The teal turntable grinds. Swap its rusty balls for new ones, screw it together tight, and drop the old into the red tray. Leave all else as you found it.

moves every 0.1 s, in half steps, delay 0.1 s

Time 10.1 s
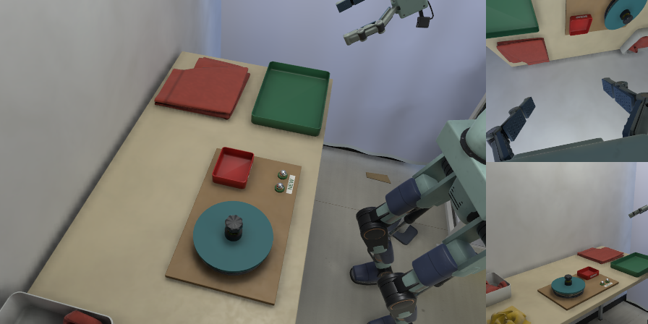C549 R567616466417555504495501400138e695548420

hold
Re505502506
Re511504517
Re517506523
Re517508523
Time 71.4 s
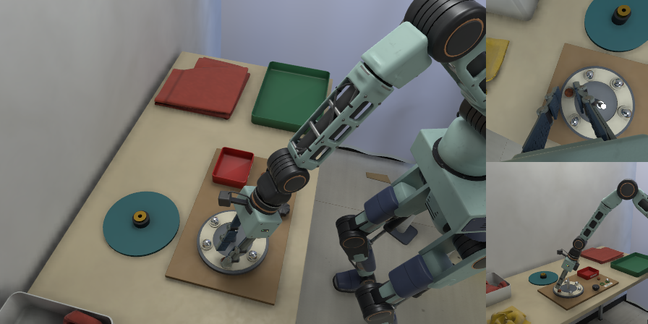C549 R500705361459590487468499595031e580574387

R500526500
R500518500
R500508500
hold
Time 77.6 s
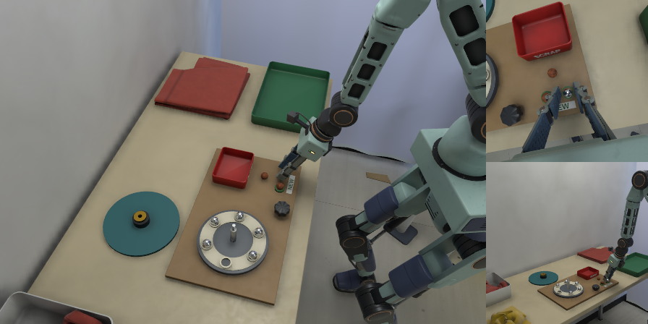C549 R541714434461591509522500597030e588565422

hold
R500500500500500500481
hold
hold
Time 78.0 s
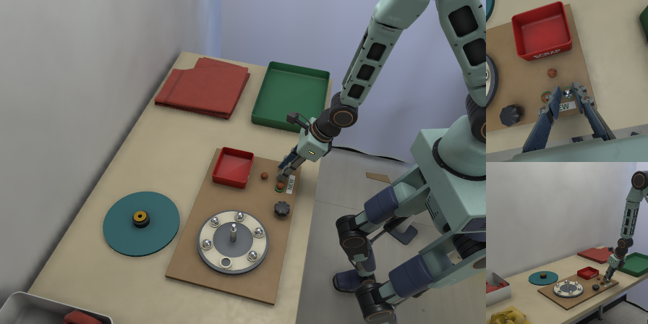C549 R541714434461591509522500597021e588565422

hold
hold
hold
hold
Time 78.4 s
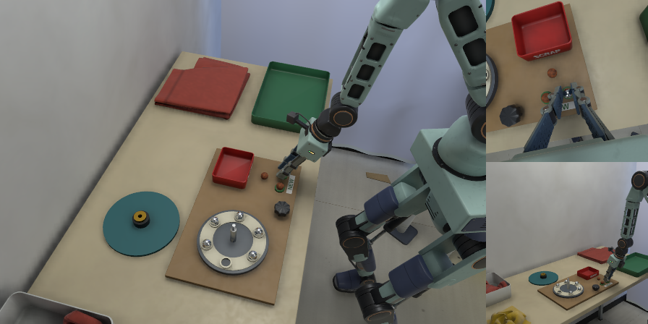C549 R541714434461591509522500597020e588565422

hold
R500490500
R500478500
R499458498
R498440494
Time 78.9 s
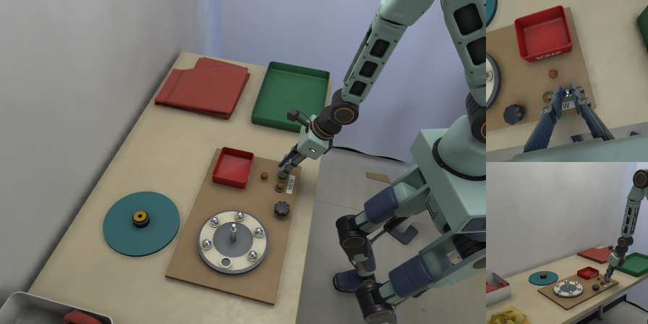C549 R541709434461591509522500597020e593561421

R490424482500496500500
R482416466500492500500
R469432445500488500500
R458452428500484500500
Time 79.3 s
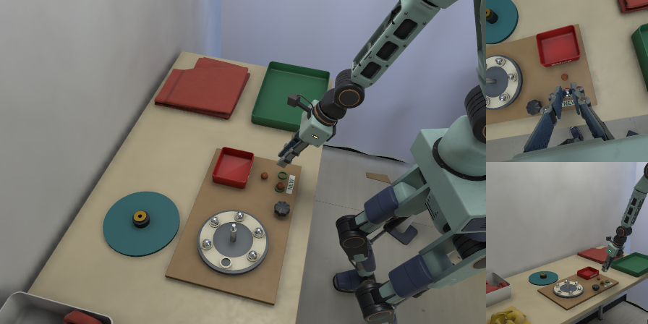C549 R537692426460591507517499599020e607552414

R450476416500482500500
R448492410500480503500
R449500409500480503500
R449500409498480501500
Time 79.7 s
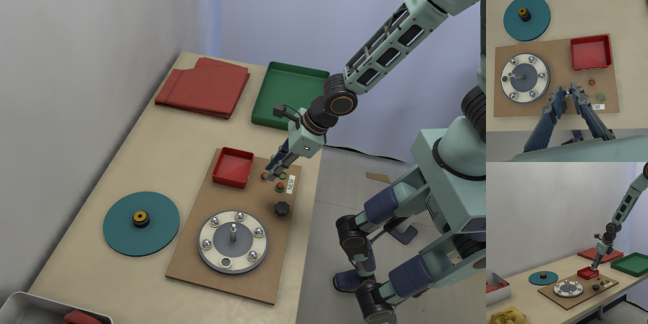C549 R526689408459591502503499600020e604553404

R449500409498480501500
R449500409500480503500
R449500409500478503500
R449500409498478501500
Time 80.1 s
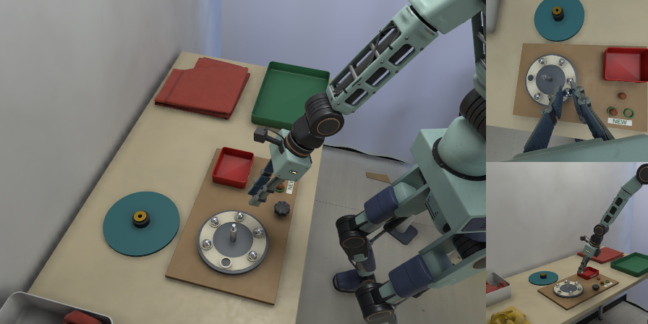C549 R515689387459591496487499599020e598557397

R451502411498480501500
R452508412500482503500
R454528418500482503500
R459548430498484501500
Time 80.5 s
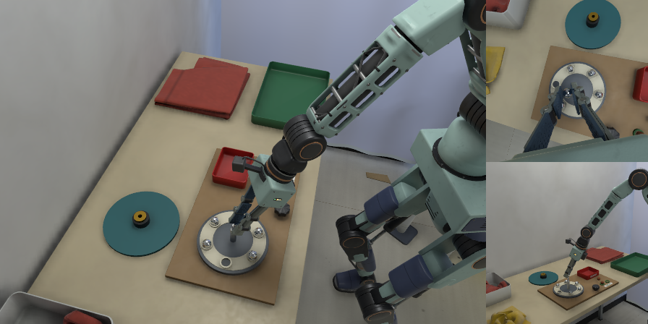C549 R504692368459591490473498596020e590564391

R473564452498490501500
R487568475498494504500
R495558491
R499542498
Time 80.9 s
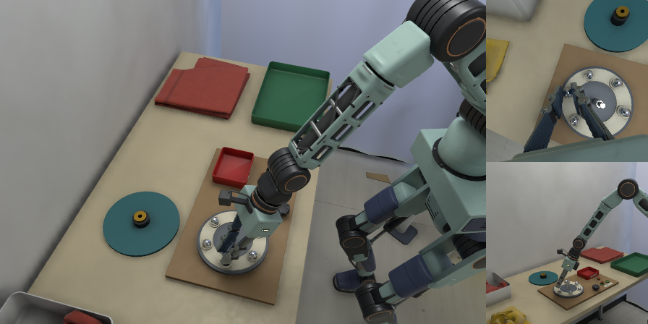C549 R500706361459590487468499595020e580574386

R501526502
R501518502500500500511
hold
R498502501
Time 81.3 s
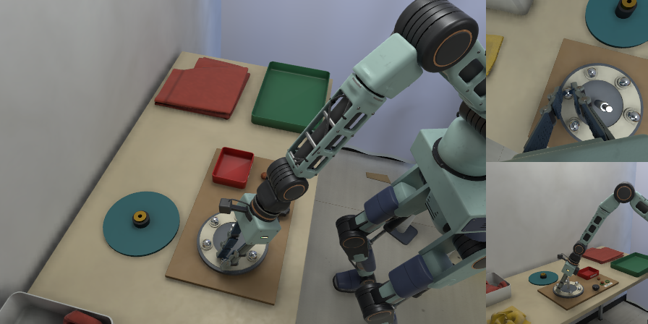C549 R500710361458590487468499595031e578577386

hold
hold
hold
R500490500
R498480501
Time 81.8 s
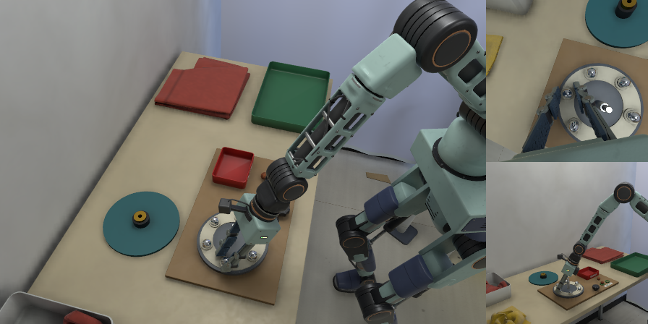C549 R500710361459590487468499595031e579576386

R494464505
R481452511500502500531
R454456526500506500500
R429472539500510500500
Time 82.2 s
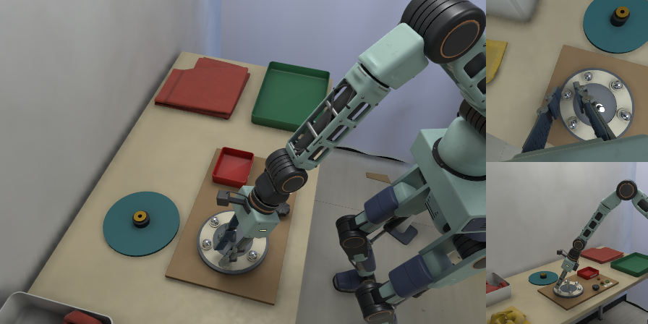C549 R497701363458590488469499595034e581573389

R418490548499510498500
R415500548500510500500
R414504550500512500500
R414506550500512500500
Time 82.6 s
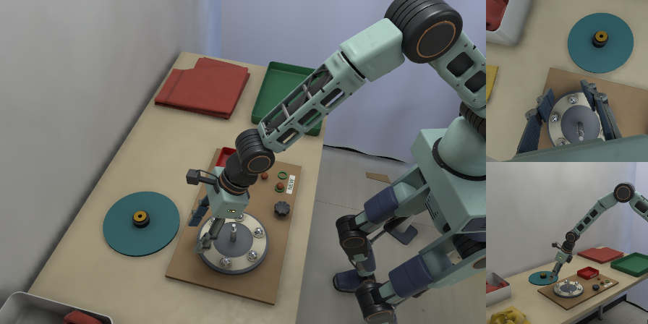C549 R479699374458590491477499597062e572581394

R413506552500510503500
R414506550500510503500
R414508550500510503500
R417510547500510503500
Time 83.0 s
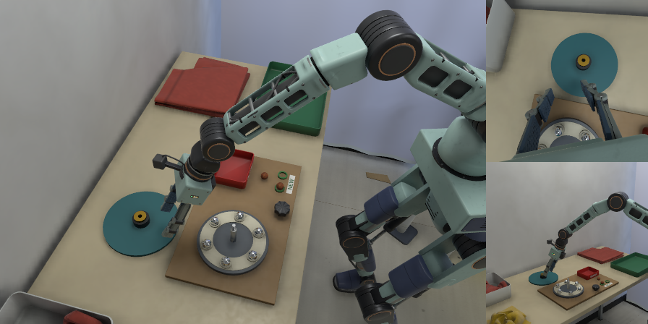C549 R460700385458590495485499599062e563595399

R430514541500510503500
R445514531501508502500
R464516520
R481514511500502503500
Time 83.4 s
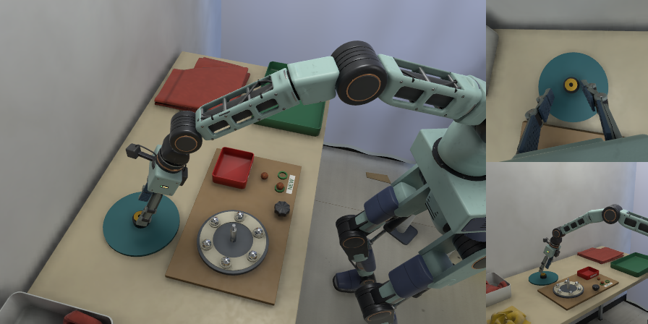C549 R446703393457590498491498600062e558611401

R493508504
hold
hold
hold
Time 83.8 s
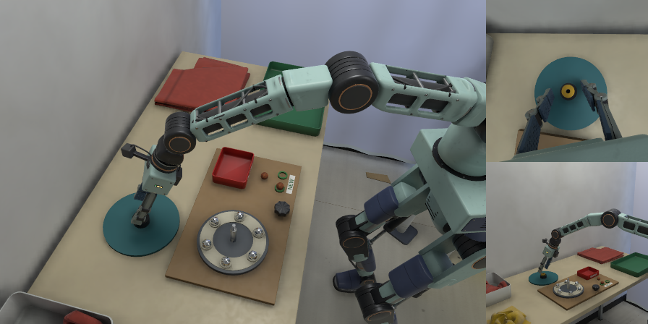C549 R445705394457590498491498600062e557612401

R499512498
R499522498
R500534500
R500538500
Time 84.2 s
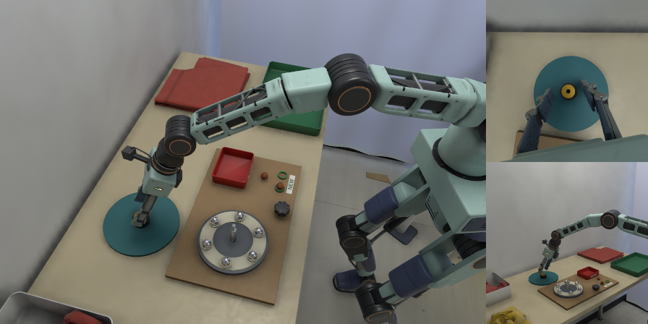C549 R445708393457590498491498600062e557615401

R500534500
R499526498
R500512500
hold
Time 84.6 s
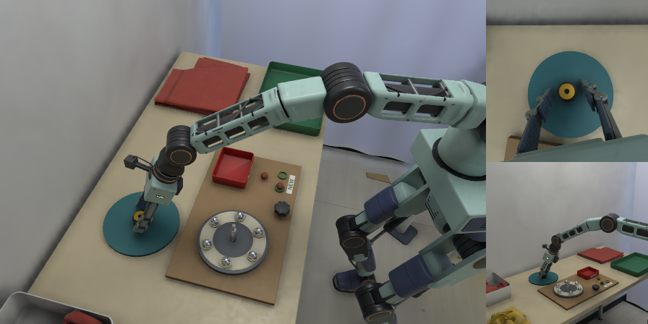C549 R445715393456590498491498600062e556619401

hold
R500500500500500500468
hold
hold
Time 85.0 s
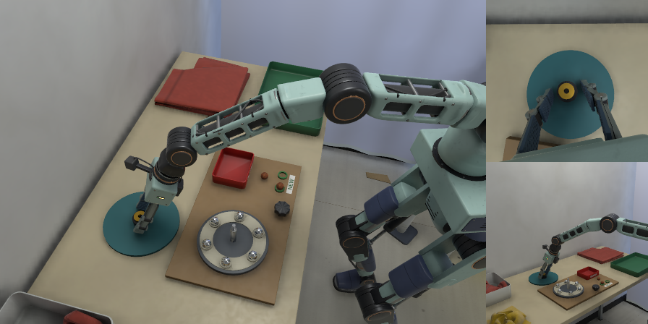C549 R445715393456590498491498600054e556619401

hold
hold
hold
hold
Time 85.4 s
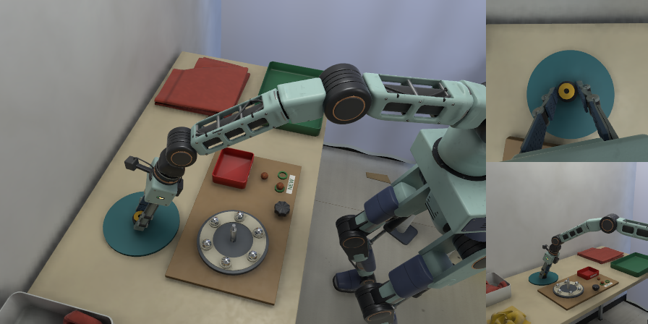C549 R445715393456590498491498600043e556619401

hold
R500490500
R500478500
R499452498
R500432500
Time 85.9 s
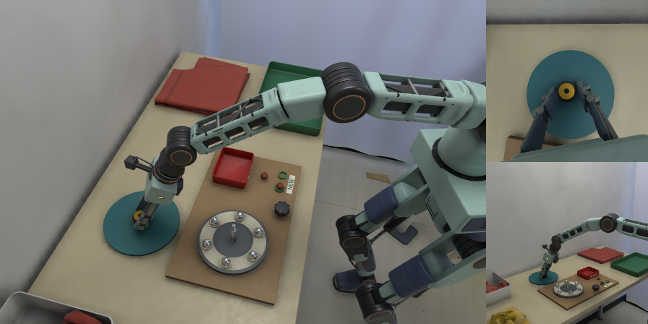C549 R445712393457590498491498600043e557616401

R504412499
R513404497
R536410490500498500500
R562430484500496500500
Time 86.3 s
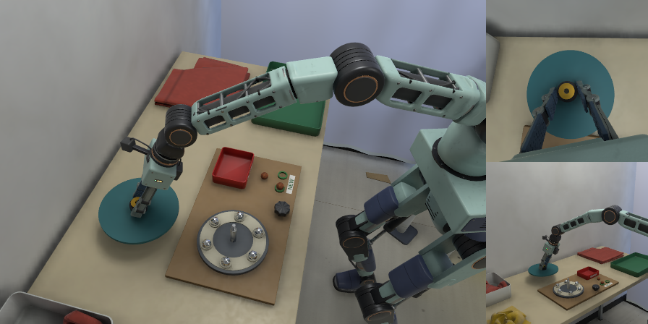C549 R447694393456590498491498600043e561600401

R584456479500494500500
R597476475502494499500
R601492474502494499500
R601496474500492497500
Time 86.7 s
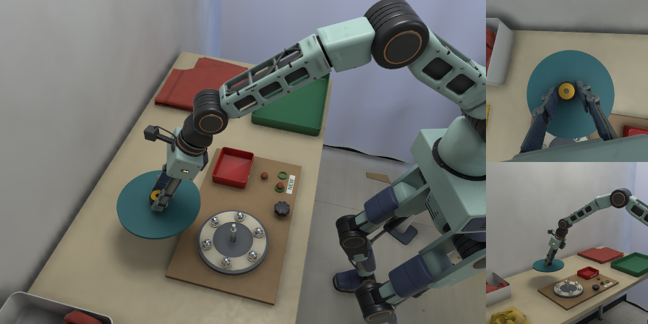C549 R466686388456589496487498599043e574578399

R600498476500492497500
R600498476500494497500
R599498474500494497500
R596502477499494498500
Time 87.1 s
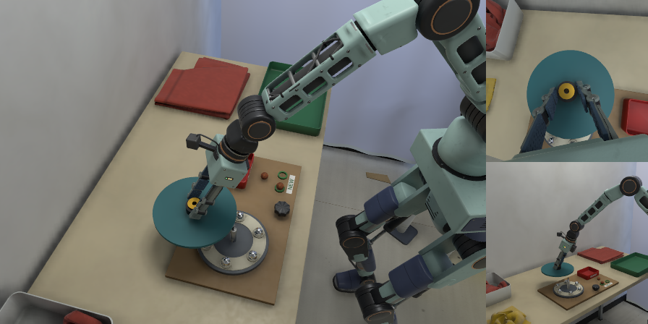C549 R488686382456590494482498598043e586566398

R583508480499494498500
R567512483
R541516489500498497500
R519516494502498499500
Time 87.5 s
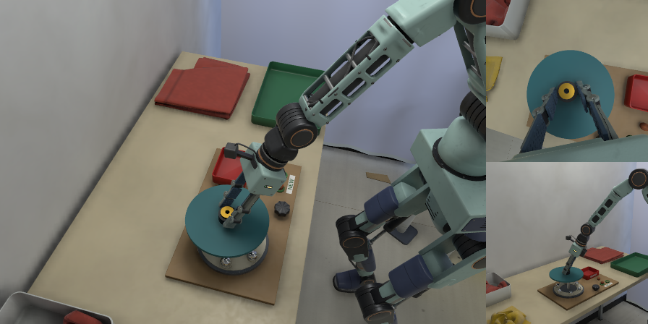C549 R503688378457590491479499598043e592561397

hold
hold
R500498500
hold
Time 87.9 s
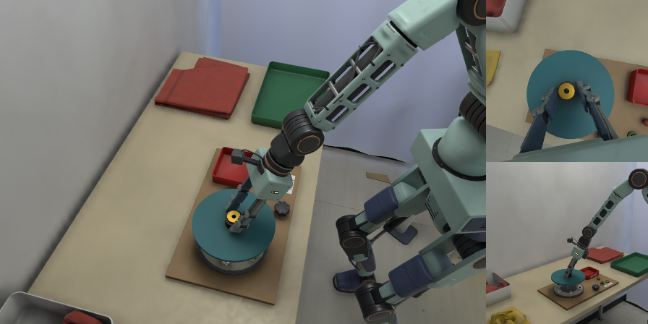C549 R505690378457590492478498597043e592562396

hold
R500504500
R500512500
R500518500
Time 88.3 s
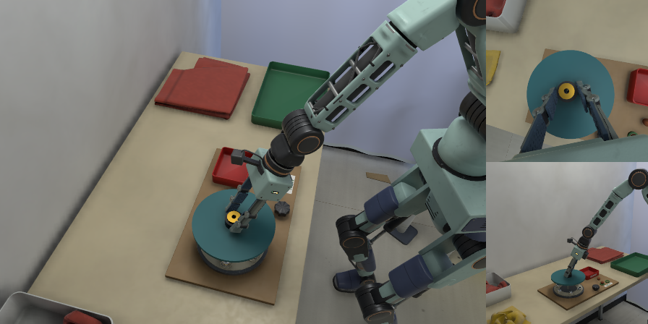C549 R505691378457590492478499597043e591563395

R503520500
R503518500
R500514500
R500510500
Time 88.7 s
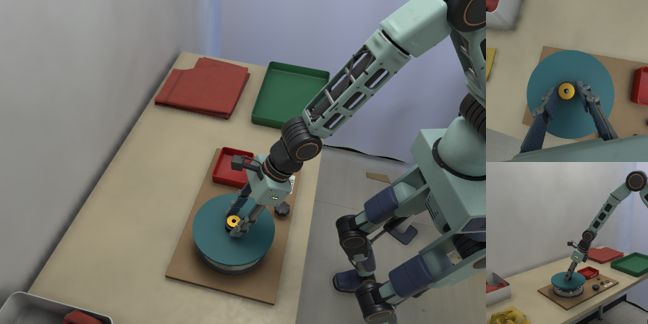C549 R505696378457590492478499597043e588565395

R500508500
hold
R501500502
hold
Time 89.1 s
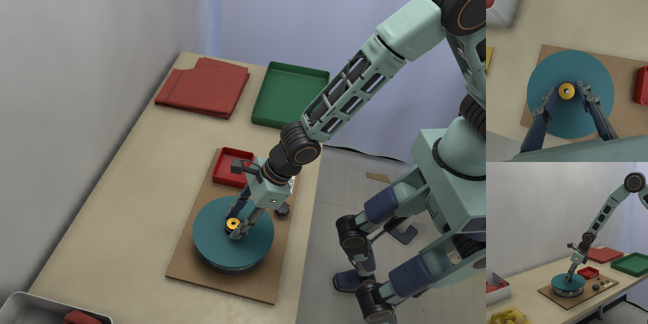C549 R505698378457590492478499597043e587565395

hold
R500502500
R500508500
R500514500
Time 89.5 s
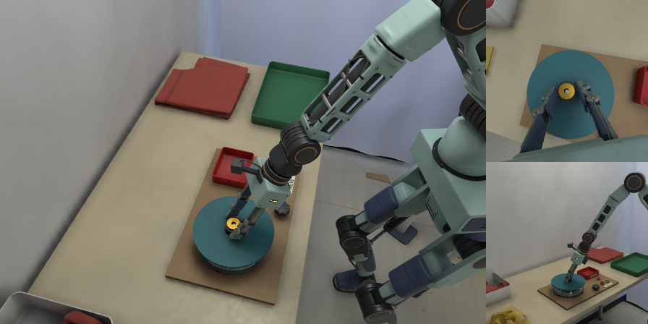C549 R505698378457590492478499597043e586566394

R502518499
R502518499
R500516500500500500513
R500508500
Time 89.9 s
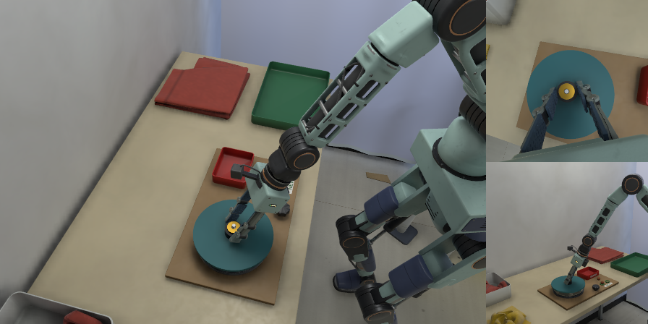C549 R505703378457590492478499597043e584568394

hold
R503502500
hold
hold
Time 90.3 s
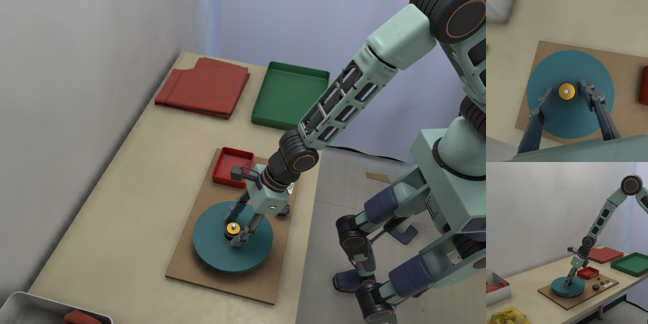C549 R505703378457590491478499597056e584569394

hold
R500490500
R501476502500498500500
R505458503502494499500
R511446509503490497500
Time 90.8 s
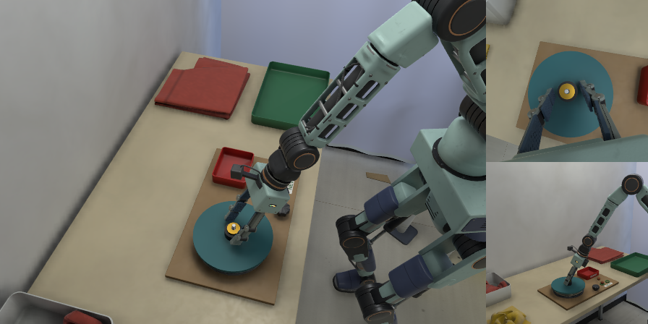C549 R506700378457590491476498597056e587566395

R521456516505480493500
R532474523509470489500
R535488526511466488500
R536494524511464488500
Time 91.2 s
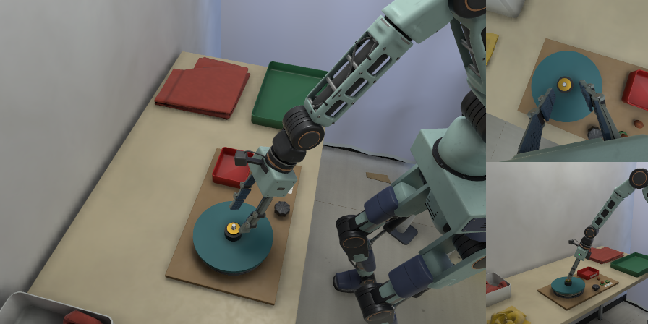C549 R511692382464593490460495592056e592561405

R535498526509466489500
R533500527509466489500
R536504527510466487500
R538504526510466487500
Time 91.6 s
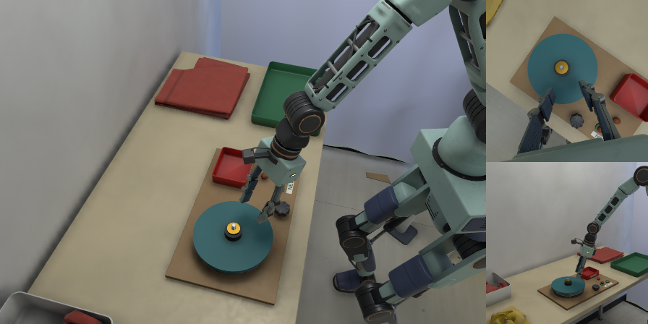C549 R519691388475596489437492577056e593560413

R536504524511466488500
R535506526511466488500
R536508527511466488500
R536510527511466488500
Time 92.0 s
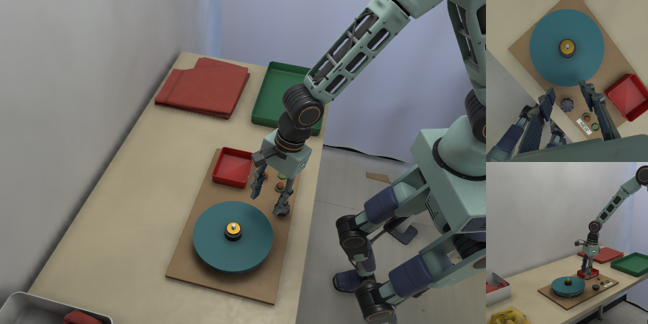C549 R527693394487599493419493558056e593560417

R536516527511466488500
R535522526509466489500
R531532524508470491500
R527540519509474492500
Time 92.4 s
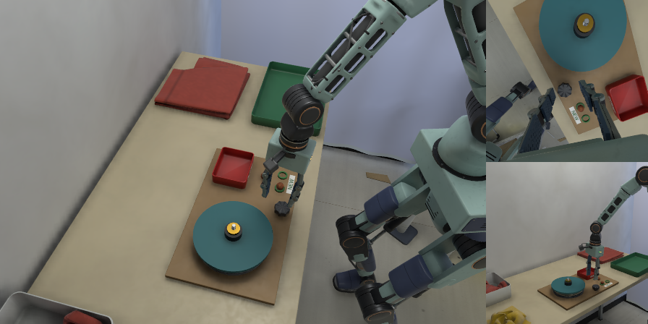C549 R535697400496600498406497534056e591562419

R516538513506484495500
R507526505503494497500
R503514503
hold
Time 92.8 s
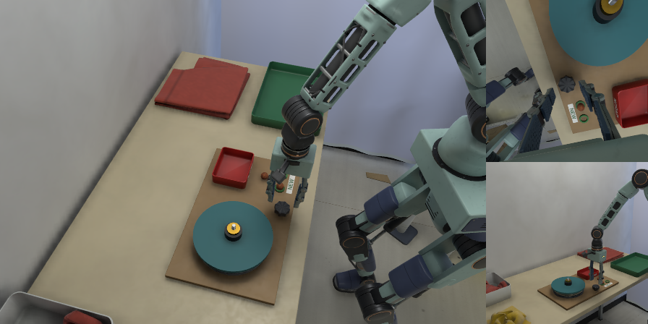C549 R538704402500600502403499525056e588564418

hold
hold
R499508498
R499518498
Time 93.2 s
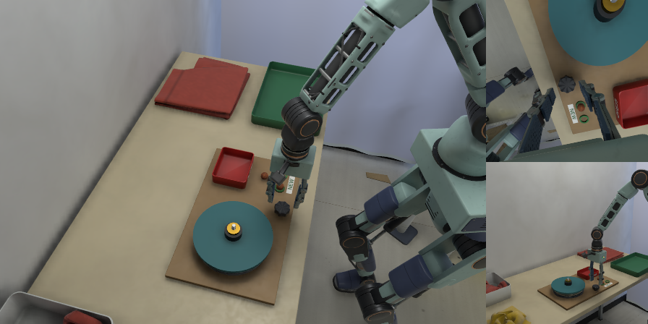C549 R538705402500600502403499525056e587565418

R499528498
R500532500
R500528500
R500522500
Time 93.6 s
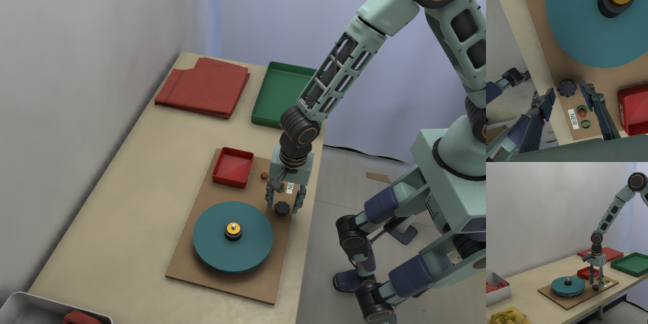C549 R537711402500600502403499525056e583568418

R500512500
hold
hold
R500498500500500500472
hold
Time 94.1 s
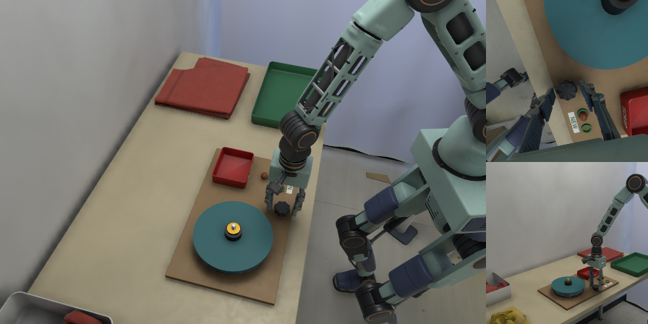C549 R537712402500600502403499525056e582569417

hold
hold
hold
hold
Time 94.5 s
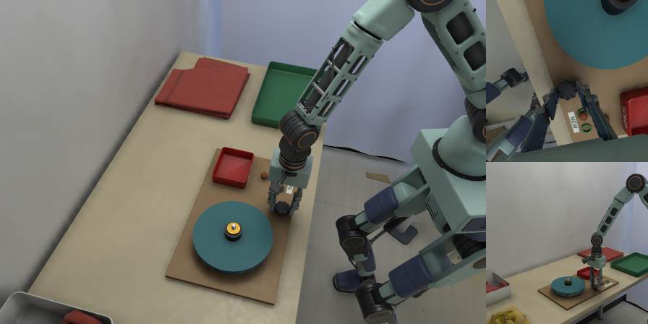C549 R537712402500600502403499525040e582569417

hold
hold
R500496500500494500500
R500490500500484500500
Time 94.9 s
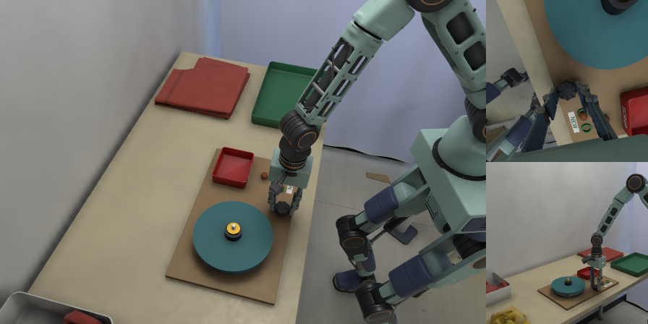C549 R537712402500600502403499523040e582569418

R500484500500474500500
R500480500500468500500
R500476500500466500500
R500474500500464500500
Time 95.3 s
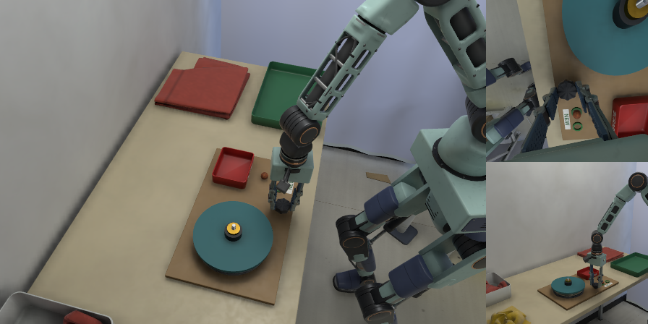C549 R537708402499600502400499501040e585567420

R500476500500464500500
R500478500499464498500
R500478500499464498500
R497476500500464500500
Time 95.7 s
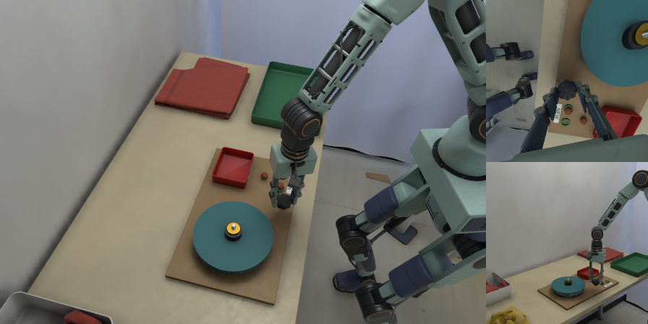C549 R537703402500600502404500473040e588565424

R497476497500464500500
R497478497500464500500
R495478497500464500500
R493478495500464500500
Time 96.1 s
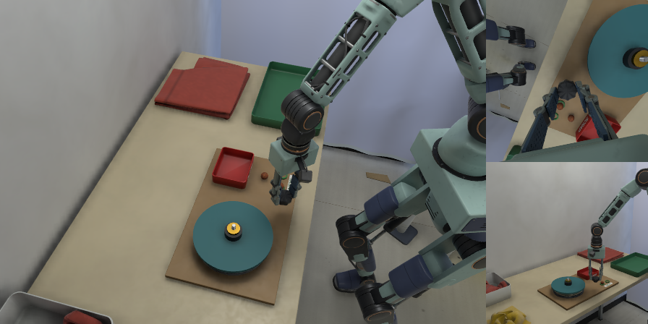C549 R537698401500600502415501448040e590564427

R490480495500464500500
R489482493500464500500
R487482490500464500500
R485482489500464500500
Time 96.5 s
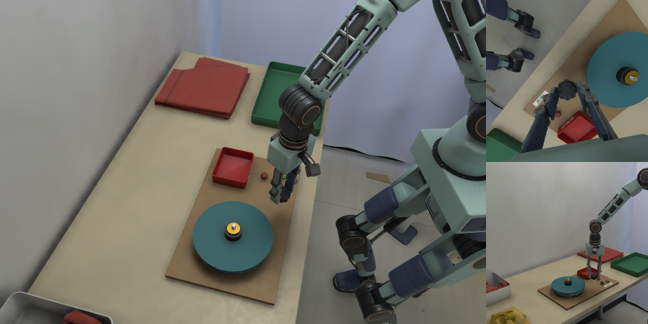C549 R534693400499600502433501426040e591564429

R483484486500464500500
R480486486500464500500
R475486482500464500500
R472490479498464501500
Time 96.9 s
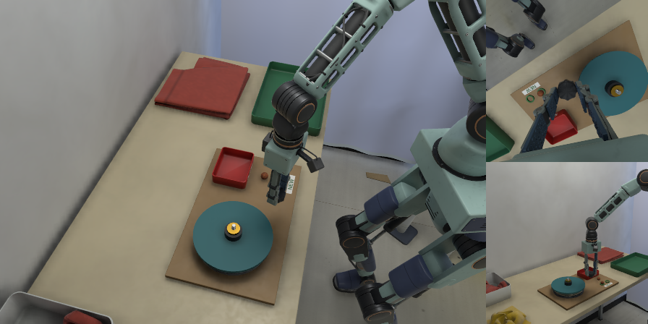C549 R530690397499600503455502411040e589566430

R467492476498464501500
R461492473500464500500
R456496469500464500500
R453498466500466500500
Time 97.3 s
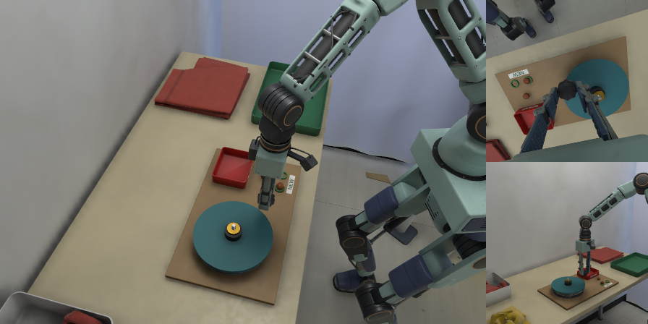C549 R521688391499600502481502402040e583571430

R452498465498464501500
R453498466498464501500
R456500469498464501500
R460504471501464502500
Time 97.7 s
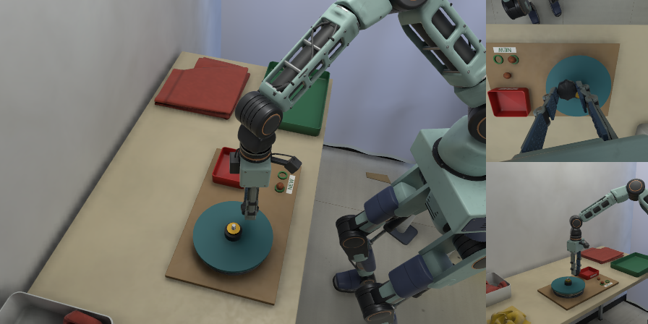C549 R511688384500600502509502400040e575580428

R465506474501464502500
R471508478500468503500
R480508486498474501500
R489508493500482500500
